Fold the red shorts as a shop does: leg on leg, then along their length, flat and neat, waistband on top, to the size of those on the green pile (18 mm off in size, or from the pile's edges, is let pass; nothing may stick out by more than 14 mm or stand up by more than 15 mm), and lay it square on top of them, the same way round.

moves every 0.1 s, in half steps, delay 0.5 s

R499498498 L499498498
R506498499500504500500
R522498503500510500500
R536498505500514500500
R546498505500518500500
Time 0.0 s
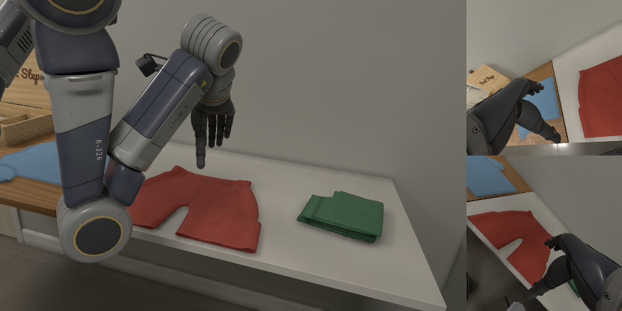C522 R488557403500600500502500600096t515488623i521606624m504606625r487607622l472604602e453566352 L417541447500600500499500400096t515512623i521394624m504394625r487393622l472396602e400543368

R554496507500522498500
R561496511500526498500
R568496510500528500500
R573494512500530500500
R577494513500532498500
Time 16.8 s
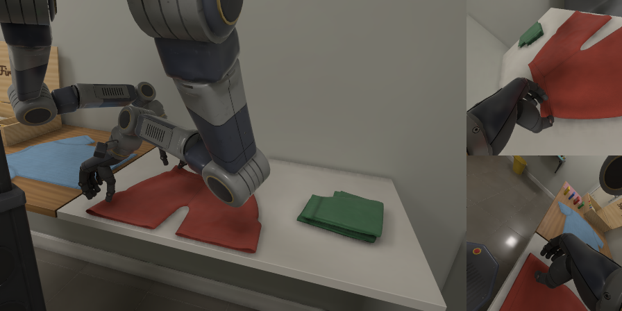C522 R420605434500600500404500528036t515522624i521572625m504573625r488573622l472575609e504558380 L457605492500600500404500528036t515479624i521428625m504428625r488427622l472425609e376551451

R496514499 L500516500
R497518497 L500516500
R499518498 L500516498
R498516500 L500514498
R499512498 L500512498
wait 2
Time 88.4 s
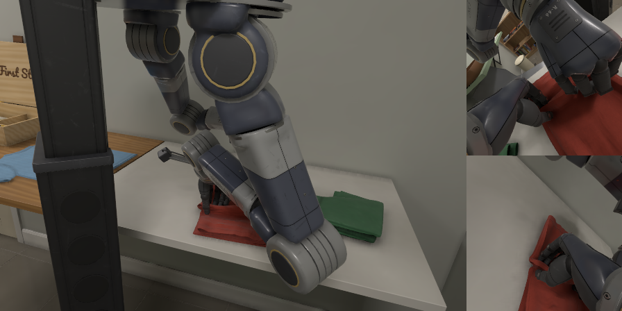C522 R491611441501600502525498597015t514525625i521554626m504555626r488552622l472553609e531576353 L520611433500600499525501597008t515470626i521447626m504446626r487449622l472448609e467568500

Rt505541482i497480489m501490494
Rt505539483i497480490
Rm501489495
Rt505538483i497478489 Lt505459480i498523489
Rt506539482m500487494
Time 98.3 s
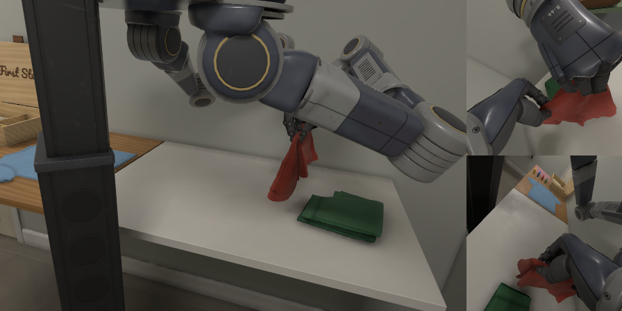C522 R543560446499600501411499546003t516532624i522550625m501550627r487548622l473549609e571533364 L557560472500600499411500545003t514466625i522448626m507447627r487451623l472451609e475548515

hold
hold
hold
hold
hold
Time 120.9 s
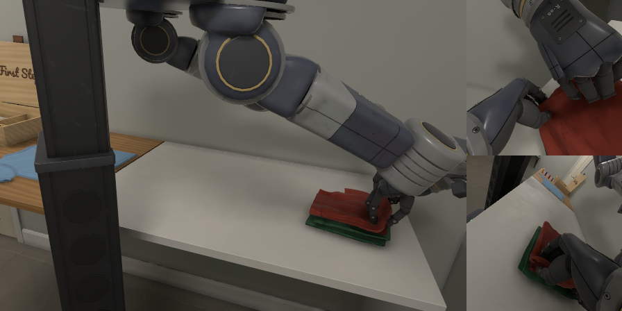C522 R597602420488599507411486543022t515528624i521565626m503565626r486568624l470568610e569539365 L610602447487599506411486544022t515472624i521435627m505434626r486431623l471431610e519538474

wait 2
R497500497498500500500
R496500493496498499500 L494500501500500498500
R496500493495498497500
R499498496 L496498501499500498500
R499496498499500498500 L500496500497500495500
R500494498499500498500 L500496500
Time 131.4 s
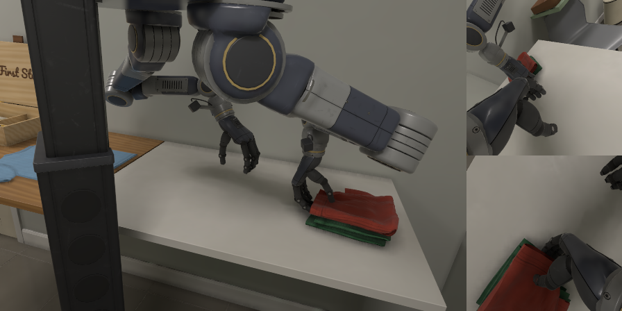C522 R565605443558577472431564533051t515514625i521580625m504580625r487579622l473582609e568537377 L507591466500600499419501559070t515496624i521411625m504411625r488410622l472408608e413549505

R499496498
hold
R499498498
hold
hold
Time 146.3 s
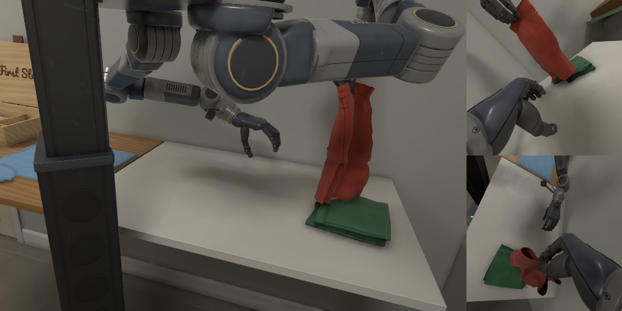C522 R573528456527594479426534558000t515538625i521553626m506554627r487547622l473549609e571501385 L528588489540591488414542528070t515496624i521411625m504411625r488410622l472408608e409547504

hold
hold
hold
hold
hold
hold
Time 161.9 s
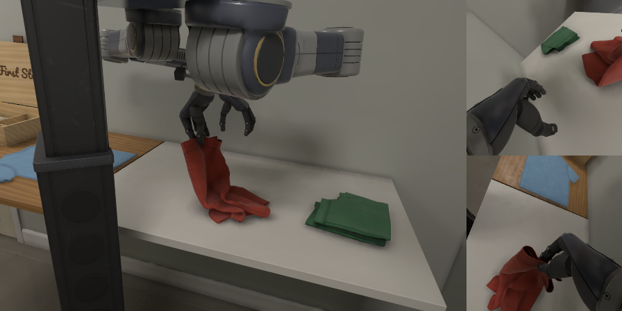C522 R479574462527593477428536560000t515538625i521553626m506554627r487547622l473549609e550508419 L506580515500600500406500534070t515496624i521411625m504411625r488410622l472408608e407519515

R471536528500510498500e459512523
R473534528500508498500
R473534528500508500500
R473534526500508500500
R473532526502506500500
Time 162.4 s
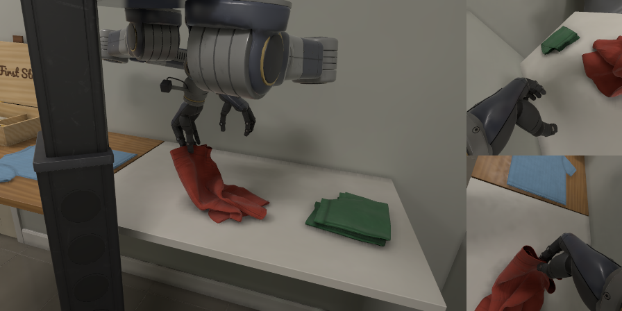C522 R471583470526593474434537566000t515538625i521553626m506554627r487547622l473549609e541513425 L506580515500600500406500534070t515496624i521411625m504411625r488410622l472408608e407519515

R473532526502504500500
R475530525
R476530523
R476526521
R479524520e459510509
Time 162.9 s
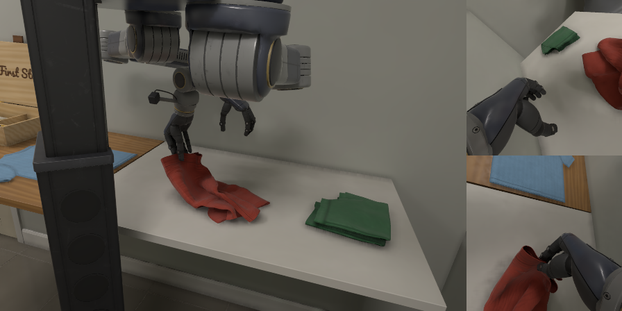C522 R463593478525592471440538570000t515538625i521553626m506554627r487547622l473549609e529518431 L506580515500600500406500534070t515496624i521411625m504411625r488410622l472408608e407519515

R481522518
R482520516
R482516516
R485512513
R492508506
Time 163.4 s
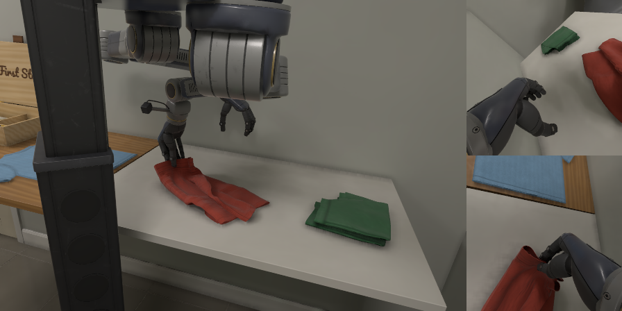C522 R457601485524593470441538571000t515538625i521553626m506554627r487547622l473549609e519524434 L506580515500600500406500534070t515496624i521411625m504411625r488410622l472408608e407519515

hold
R500498498
hold
hold
hold
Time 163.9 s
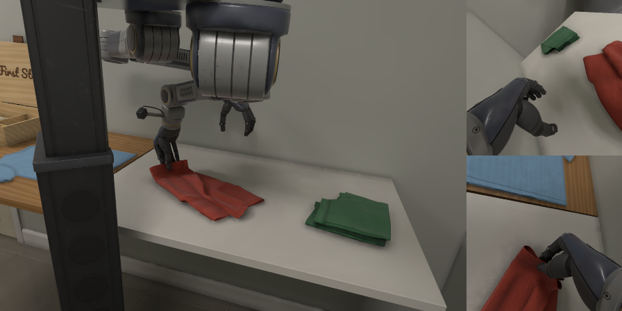C522 R452607490524593471441538572000t515538625i521553626m506554627r487547622l473549609e509527435 L506580515500600500406500534070t515496624i521411625m504411625r488410622l472408608e407519515

Rt504536482i498481491m499490494r500504501l499503501
Rt502512494i500500498m498506498r499515502l497513502
Rt500482499i499523500m498520499r499531501l497527502
Rt500469499i500529499m498523499r500529500l501528500
Rt500465499i498527498m499519499r501518499l503523498
Rt500482499i499513498m500514499r501510498
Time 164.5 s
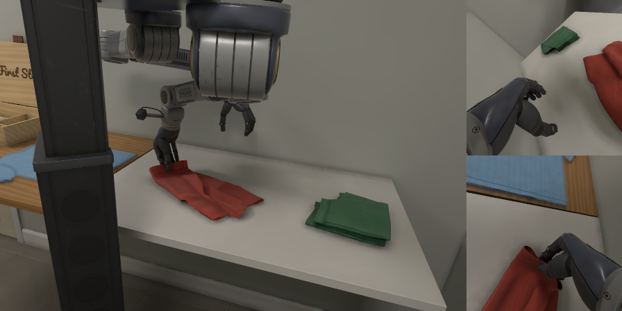C522 R452607491524593471441538572000t515538625i521553626m506554627r487547622l472549609e509527435 L506580515500600500406500534070t515496624i521411625m504411625r488410622l472408608e407519515

Rt500495500i499504500m500507500r501506499l501506498
Rt500501501l500503499
hold
Rt500501500
R499498498t500501500
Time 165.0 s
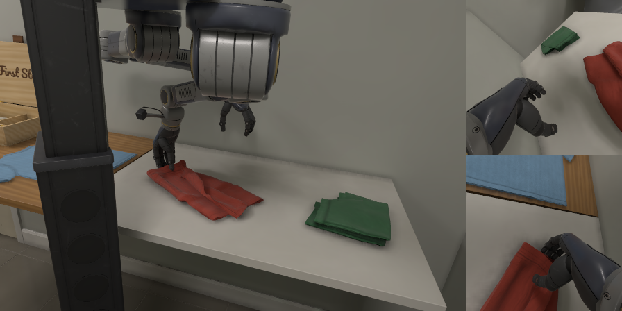C522 R452607491524593471441538572057t515510624i521583625m504579625r487580623l472583610e509527435 L506580515500600500406500534070t515496624i521411625m504411625r488410622l472408608e407519515

R496498499
R496496501
R495496503
R493494504
R490492506
R490490508
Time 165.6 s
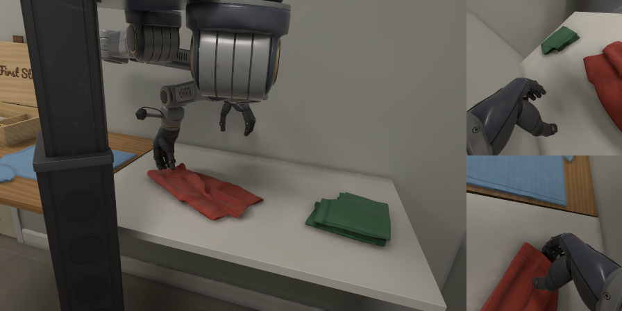C522 R452607491524593471441538572061t515509624i521585626m504584625r488585622l472587609e509527435 L506580515500600500406500534070t515496624i521411625m504411625r488410622l472408608e407519515

R490490508
R492488506
R495484503
R498482500
R500482500
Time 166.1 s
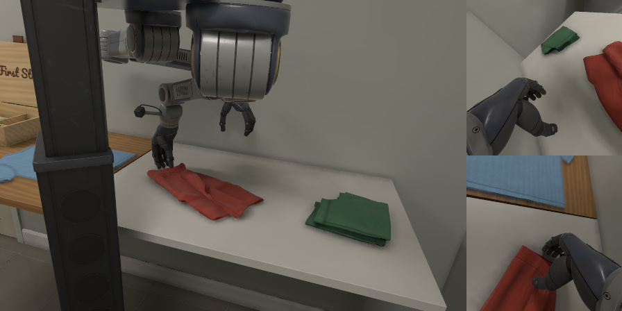C522 R450606493524593471441538572060t515509624i521585626m504584625r488585622l472587609e506527435 L506580515500600500406500534070t515496624i521411625m504411625r488410622l472408608e407519515

R502482500
R502480499
R505480495502502500500
R508480494504504501500
R511480490505504503500e528482503
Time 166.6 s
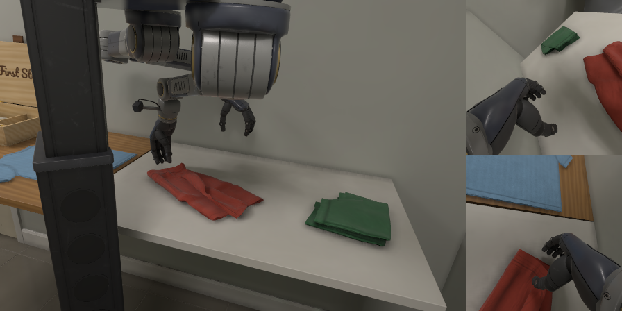C522 R449602494524593471441538572060t515509624i521585626m504584625r488585622l472587609e504526435 L506580515500600500406500534070t515496624i521411625m504411625r488410622l472408608e407519515

R515480487505506503500e537482499
R518482484505506503500
R524484479505506503500
R529484474507506504500
R534486469507506504500
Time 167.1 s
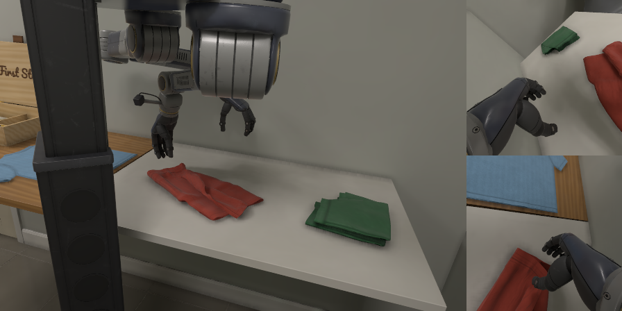C522 R450597494523593472442536573060t515509624i521585626m504584625r488585622l472587609e507523436 L506580515500600500406500534070t515496624i521411625m504411625r488410622l472408608e407519515

R540488462505506503500e562486480
R546488456505508503500e568482475
R551488451507508504500e571482470
R556490446507506504500
R562488441507506504500
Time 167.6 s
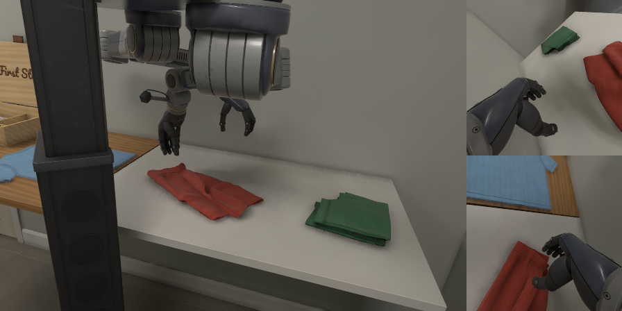C522 R456593489518596477445529579060t515509624i521585626m504584625r488585622l472587609e520519434 L506580515500600500406500534070t515496624i521411625m504411625r488410622l472408608e407519515

R565488435505508503500
R570488433505508503500e578486434
R573490427505506503500e579484422
R576488424505506503500e575488411
R576488424505506503500e572488400
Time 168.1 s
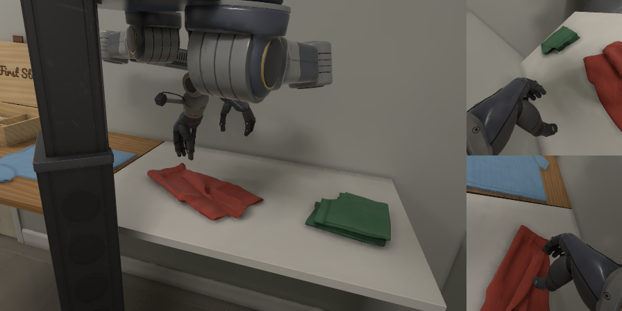C522 R470590477513598483450521584060t515509624i521585626m504584625r488585622l472587609e540515426 L506580515500600500406500534070t515496624i521411625m504411625r488410622l472408608e407519515

R576488424505506503500e564488390
R577486422505506503500e553480381
R574486423505506503500e543474373
R574486425505506503500e527470371
R571486429503506503500e515464372
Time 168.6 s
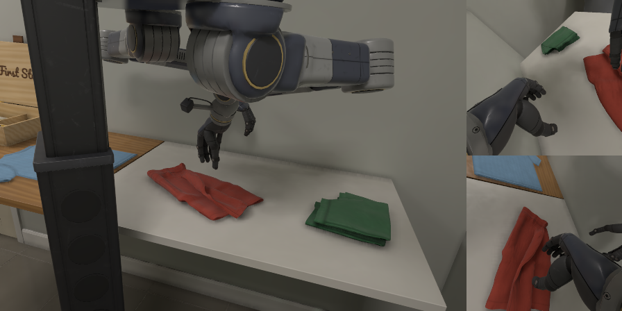C522 R490587459508599488455514588060t515509624i521585626m504584625r488585622l472587609e561512406 L506580515500600500406500534070t515496624i521411625m504411625r488410622l472408608e407519515

R567486434503506503500e501458377
R563486437503506503500e488450386
R557486442503504503500e479440398
R552486447503504503500
R547488452503504503500e467474414
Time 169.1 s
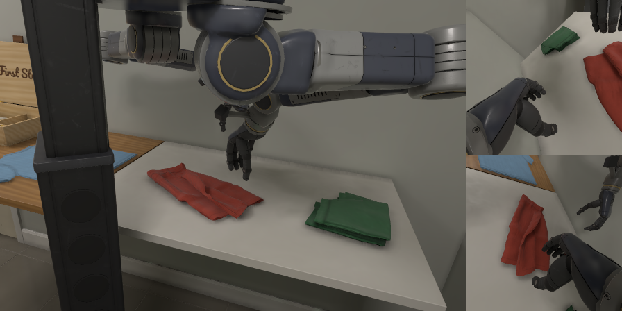C522 R510583439504600494460507591060t515509624i521585626m504584625r488585622l472587609e575507372 L506580515500600500406500534070t515496624i521411625m504411625r488410622l472408608e407520515

R539488458e471494417
R534490463504502501500e468510426
R525492473e474514444
hold
hold
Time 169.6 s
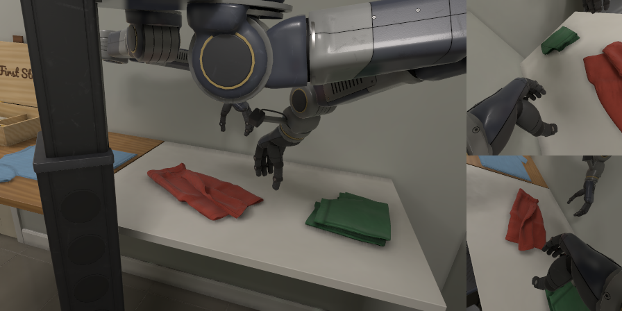C522 R526579423501600498464502593060t515509624i521585626m504584625r488585622l472587609e571493342 L506580515500600500406500534070t515496624i521411625m504411625r488410622l472408608e407519515

hold
hold
hold
L491498487501508502500t500496500i500504500m500504500r500504500l500507501
L483498477501516506500t500490500i500510500m500505500r500510500l500508501
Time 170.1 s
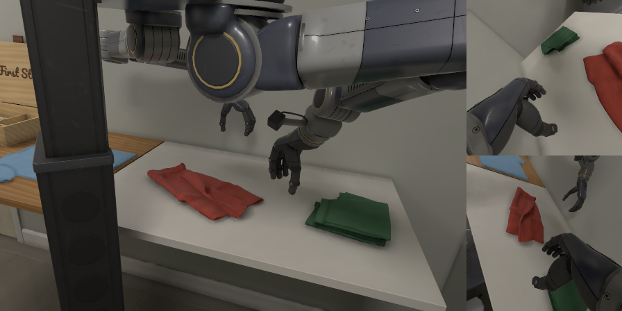C522 R533577417501600500465500594060t515509624i521585626m504584625r488585622l472587609e564494325 L506580515500600500406500534070t515496624i521411625m504411625r488410622l472408608e407519515

L478500470502522507500t500495500i500505500m500505500r500505500l500507501
L477500468504524507500t500496500i500505500m500505500r500505500l500503500
L477500466504524507500t500497500i500503500m500505500r500503500l500502500
L478498462504524507500t500496500m500501500e505486505
L479498458504526507500t501485498i500508499m500503499e506482508
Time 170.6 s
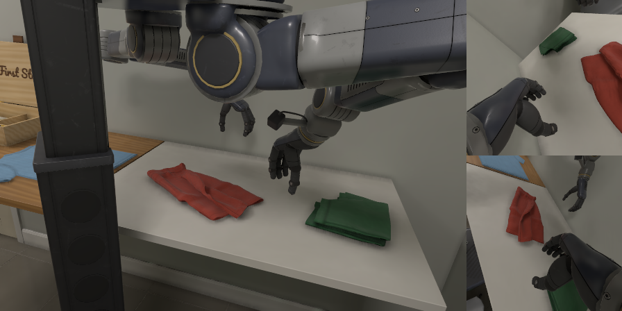C522 R533577417501600500465500594060t515509624i521585626m504584625r488585622l472587609e564494325 L505580514499600500407499538066t515494625i521413625m504413625r488412622l472413609e407519515

L480500454504528507500t500497500i500502500m500502500e510482511
L479500452506528508500t500502500i500498500
L479500450506530508500
L482500446506530508500i500498500
L483502444507532506500
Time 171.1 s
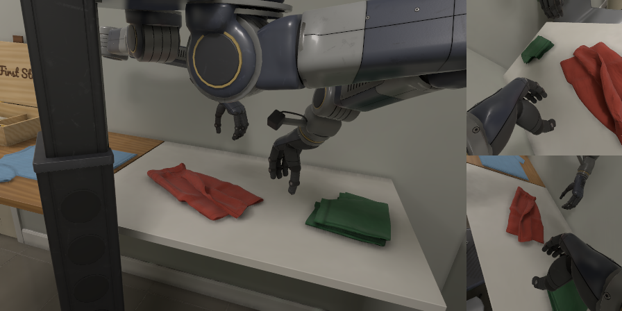C522 R533577417501600500465500594060t515509624i521585626m504584625r488585622l472587609e564494325 L499580505492600505418491557051t515486625i521421625m504419625r488420622l472418609e407517515

L485502443509532506500t500501500
L487502441509532506500
L487504441509534506500e553484529
L487506441509534504500
L489506442509534504500
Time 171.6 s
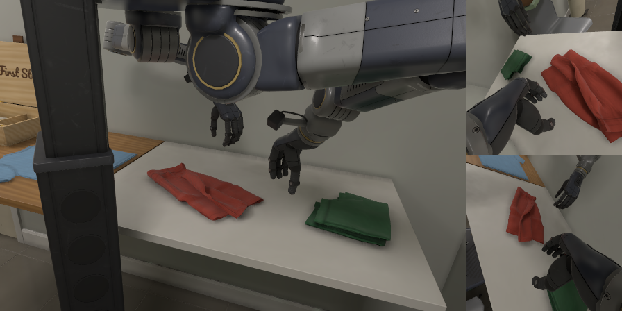C522 R533577417501600500465500594060t515509624i521585626m504584625r488585622l472587609e564494325 L494580492488598514438482576049t515485624i521421625m504421625r488420622l472418609e411513518

L491506442510534502500
L493508445512534503500
L494508447512534503500
L494510449510534500500
L493512451510536500500
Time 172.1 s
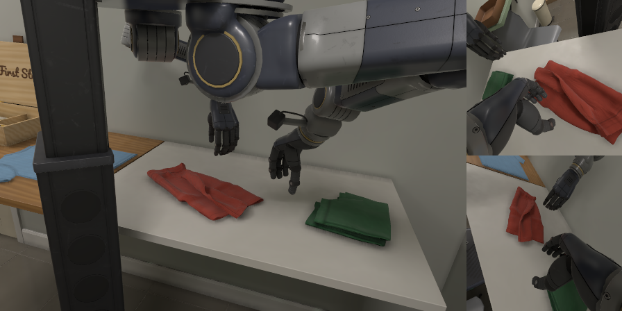C522 R533577417501600500465500594060t515509624i521585626m504584625r488585622l472587609e564494325 L491582477490596526466472590049t515485624i521421625m504421625r488420622l472418609e423510525

L497512454510536500500
L496512458511534498500
L497514462511532498500e604514478
L498516467511532498500e600512471
L499518471511532497500
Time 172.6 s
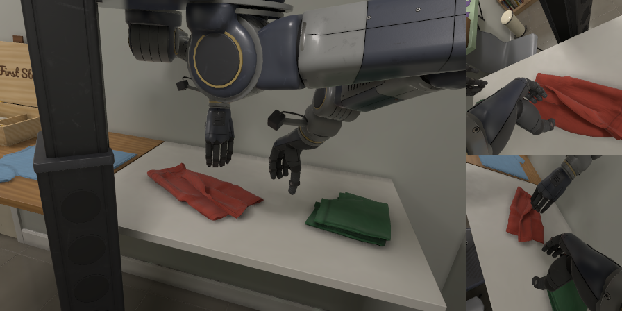C522 R533577417501600500465500594060t515509624i521585626m504584625r488585622l472587609e564494325 L489584463499592539497461592049t515485624i521421625m504421625r488420622l472418609e448512531

L498518475509532496500
L497518479509532496500
L496518483509530496500
L497520485507528496500
L498520489508528494500
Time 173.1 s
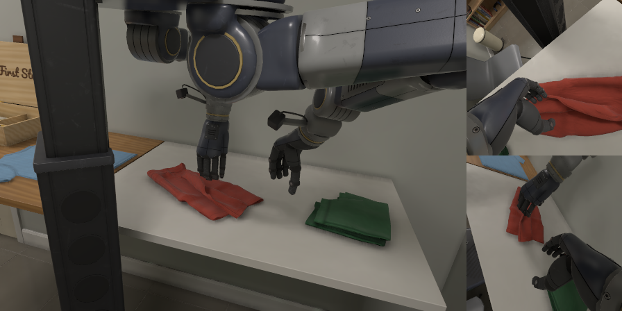C522 R533577417501600500465500594060t515509624i521585626m504584625r488585622l472587609e564494325 L490588453513588546525452584049t515485624i521421625m504421625r488420622l472418609e478516526

L498518491506528493500
L498518493505526495500
L497518495505524495500
L497518495505522495500
L497518497505522495500
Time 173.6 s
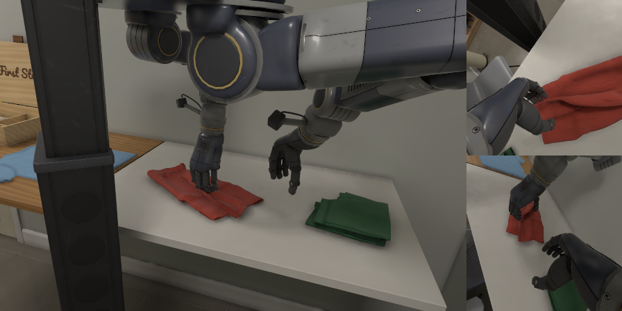C522 R533577417501600500465500594060t515509624i521585626m504584625r488585622l472587609e564494325 L490593448530583548545444569049t515485624i521421625m504421625r488420622l472418609e496521516

L498518500505520495500
L498516500503512497500
L498514500
L498514501
L500512502
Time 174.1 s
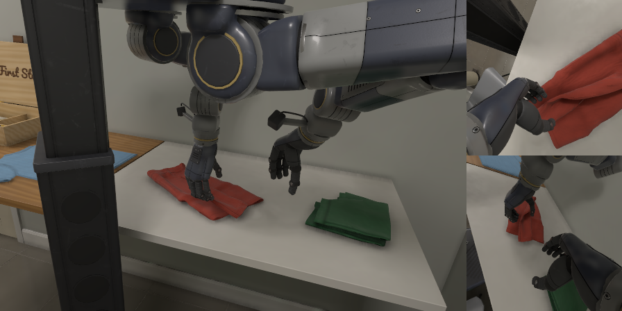C522 R533577417501600500465500594060t515509624i521585626m504584625r488585622l472587609e564494325 L490598447545578543557438554049t515485624i521421625m504421625r488420622l472418609e504523508

L500512502
L500510500
hold
hold
hold
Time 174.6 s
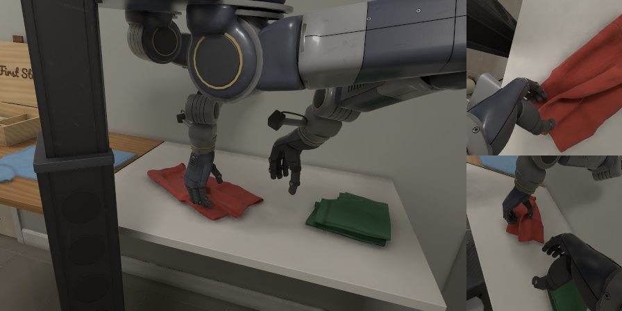C522 R533577417501600500465500594060t515509624i521585626m504584625r488585622l472587609e564494325 L491603447550576541559436548049t515485624i521421625m504421625r488420622l472418609e506525505

hold
L498500501
hold
L498500501
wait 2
L501500502
L505500505
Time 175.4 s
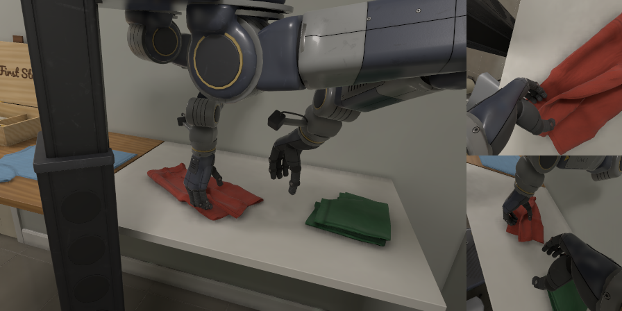C522 R533577417501600500465500594060t515509624i521585626m504584625r488585622l472587609e564494325 L491604447549577541559436549049t515485624i521421625m504421625r488420622l472418609e506526505

L508500508
L510500511
L511500513
L510500511
L508500508
L505500505
L501500502
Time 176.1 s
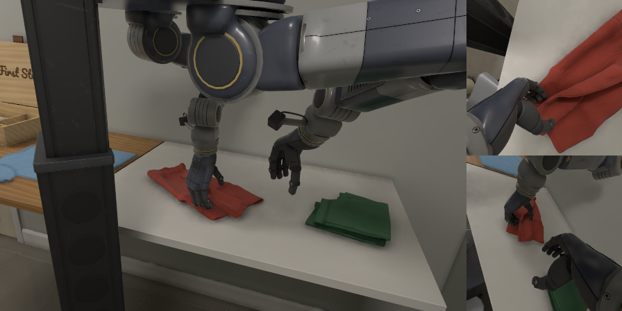C522 R533577417501600500465500594060t515509624i521585626m504584625r488585622l472587609e564494325 L492604448550577541559436549049t515485624i521421625m504421625r488420622l472418609e505524507

hold
hold
Lt500495500i500505500m500505500r500505500l500505500
L500500500
Lt500495500i500505500m500505500r500505500l500505500
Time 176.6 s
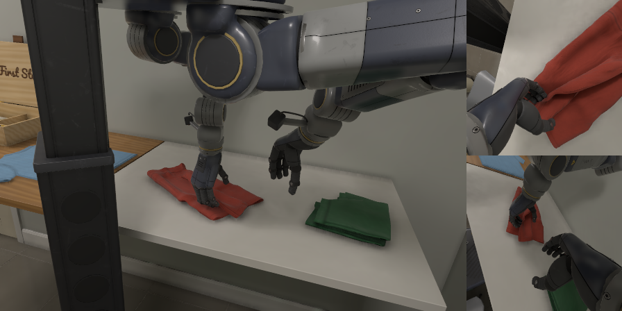C522 R533577417501600500465500594060t515509624i521585626m504584625r488585622l472587609e564494325 L495605451549577541559436549049t515485624i521421625m504421625r488420622l472418609e503521509

Lt500496500i500505500m500505500r500506500l500505500
L498500500t500496500i500505500m500505500r500506500l500505500
L498502500t500496500i500505500m500505500r500506500l500505500
L496504499t500496500i500505500m500505500r500506500l500505500
L496504499t500496500i500505500m500505500r500506500l500505500
L498504500t500496500i500505500m500505500r500506500l500505500
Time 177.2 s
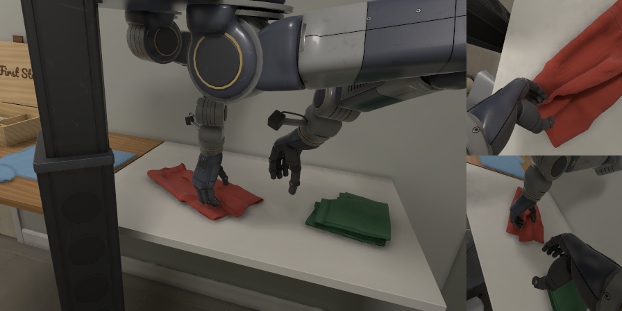C522 R533577417501600500465500594060t515509624i521585626m504584625r488585622l472587609e564494325 L496605451549577541559436549039t515481624i521426625m504426625r488425622l472424609e503521510

L498504500t500496500i500505500m500505500r500506500l500505500
Lt500495500i500505500m500505500r500506500l500506500
L496504499t500495500i500505500m499505500r500506500l500506500
Lt500495500i500505500m499505500r500506500l500506500
L498502500t499495500i500505500m500505500r500506500l501506500
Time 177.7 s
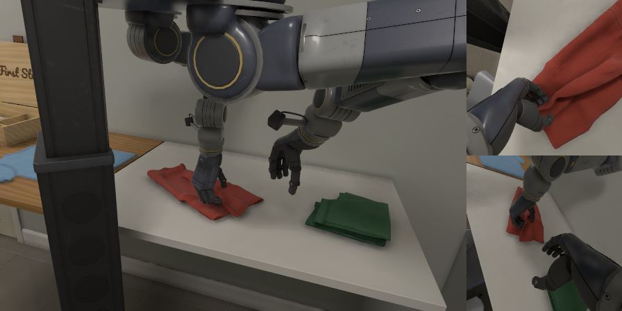C522 R533577417501600500465500594060t515509624i521585626m504584625r488585622l472587609e564494325 L495605451549577541559436549025t515475624i521434625m504435625r488435622l472432609e503522509

L498502500t499495500i500506500m500506500r500506499l501506500
L498502500t500495500i500506500m500506500r500506499l500506500
Lt500495500i500506500m500506500r500506500l500506500
L498500500t500495500i500506499m500506500l500505500
Lt500495500i500506499
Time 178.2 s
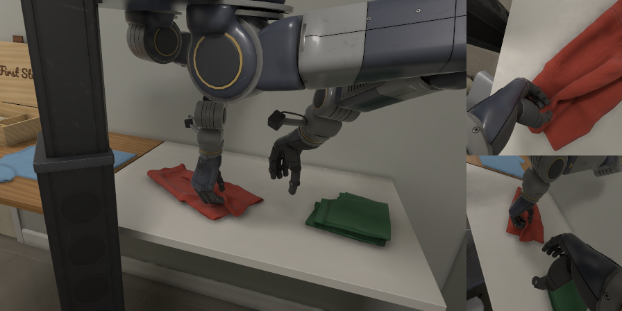C522 R533577417501600500465500594060t515509624i521585626m504584625r488585622l472587609e564494325 L495606451550577541559436549010t516468624i521442626m504442626r488445622l472441609e503523509

Lt500494500
Lt500493499m500502499
Lt500492499
Lt501490496i499504498m501503498
Lt503476489i498512495m501507496
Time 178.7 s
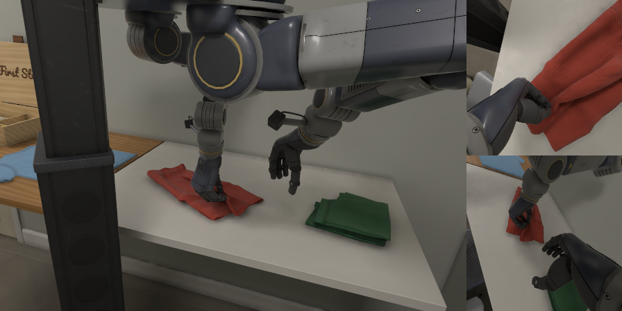C522 R533577417501600500465500594060t515509624i521585626m504584625r488585622l472587609e564494325 L495607451549577541559436549000t515461625i521450626m504451626r488453622l472450610e503523509

Lt505465480i497520491m501511494
Lt506463479i498522490m501511494
Lt506466480i498523489
hold
hold
hold
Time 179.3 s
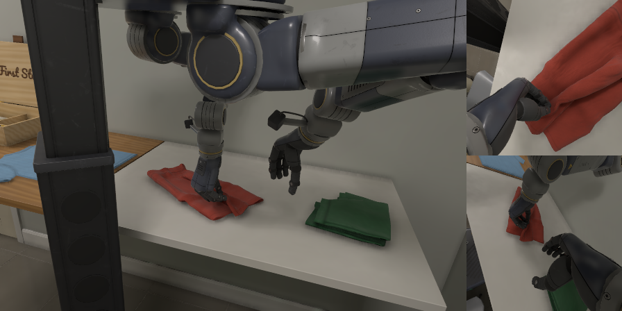C522 R533577417501600500465500594060t515509624i521585626m504584625r488585622l472587609e564494325 L495607451549577541559436549000t514457625i521449626m504452626r488453622l472451609e503523509

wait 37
L503502505
L508504510
L509504513
L511504513498500500500
L513504515
L515502516
L516500518
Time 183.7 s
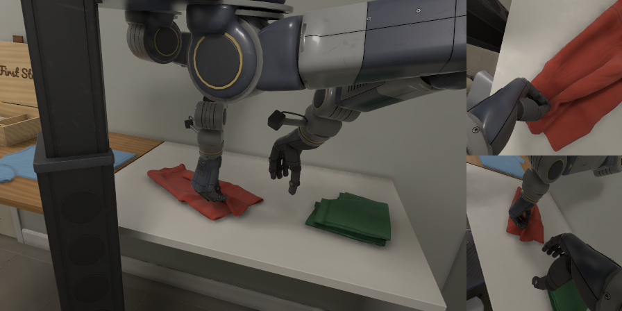C522 R533577417501600500465500594060t515509624i521585626m504584625r488585622l472587609e564494325 L496607451550577541559436549000t515454623i521449626m505453626r488453622l472451609e503523509

L516500518
L518500519
L518502519
L518502521e495476505
L518500521
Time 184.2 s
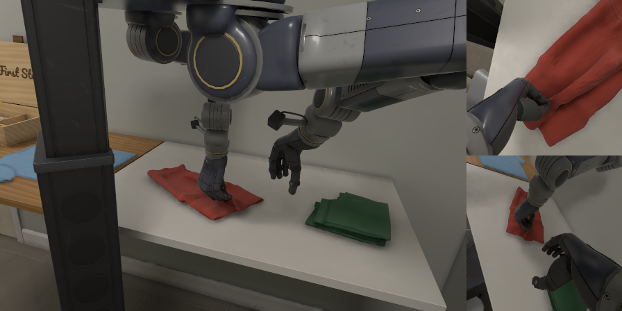C522 R533577417501600500465500594060t515509624i521585626m504584625r488585622l472587609e564494325 L499608455550577541559436549000t515454623i521449626m505453626r488453622l472451609e500519513

L518500521
L516502518
L516502518
L516500518
L513500515
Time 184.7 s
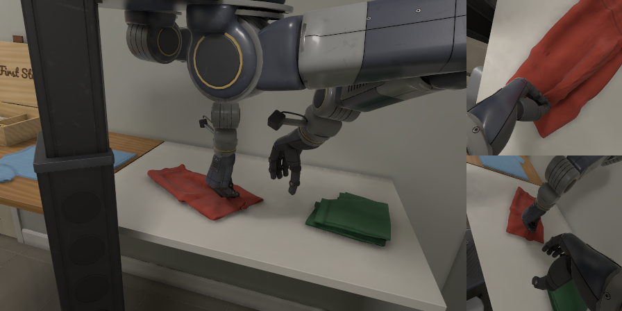C522 R533577417501600500465500594060t515509624i521585626m504584625r488585622l472587609e564494325 L505608460550577540559436549000t515454623i521449626m505453626r488453622l472451609e498513515

L511500515
L511502513
L510500511
L504500507
L500500502
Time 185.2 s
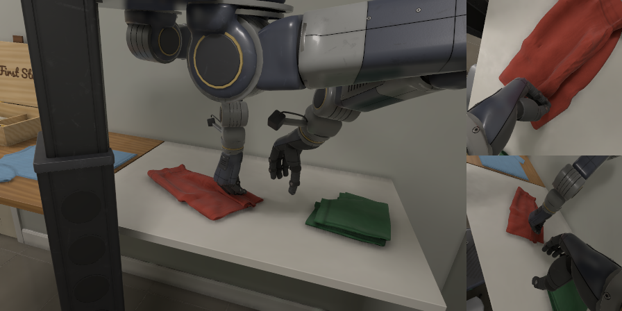C522 R533577417501600500465500594060t515509624i521585626m504584625r488585622l472587609e564494325 L510609465550577540559436549000t515454623i521449626m505453626r488453622l472451609e495509517

hold
hold
hold
hold
hold
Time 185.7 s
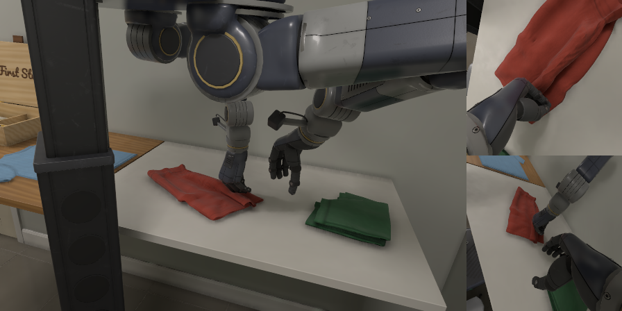C522 R533577417501600500465500594060t515509624i521585626m504584625r488585622l472587609e564494325 L513609469550577540559436549000t515454623i521449626m505453626r488453622l472451609e494507518

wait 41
L500490502t505472484i498518491m500508494r499497500l499498500
L501480504t502494495i500501498m499491500r499486502l498489502
L501474504500502502500t500521502i500483501m498474501r499474502l498476501
L499472504496502507500t499530502i500477500m498474501r500476500l500475500
L497472503491500512500t500530502i499478500m498479500r501485498
L496472501488498514500i499486499m499489499r501492498l501491499
L492472498486500517500r501493499l502494499
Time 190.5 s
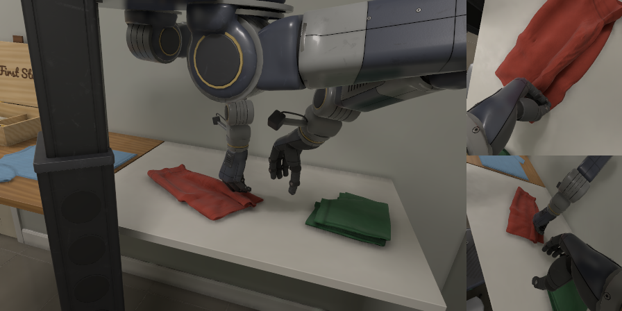C522 R533577417501600500465500594060t515509624i521585626m504584625r488585622l472587609e564494325 L513608469550577540559436549000t516454623i522448626m507452625r487452622l472450610e494506518

L487474495483500519500r500495500
L483480492483500519500
L480484489485500519500e484500508
L479486487485500521500e488506507
L477490486483500520500e486514509
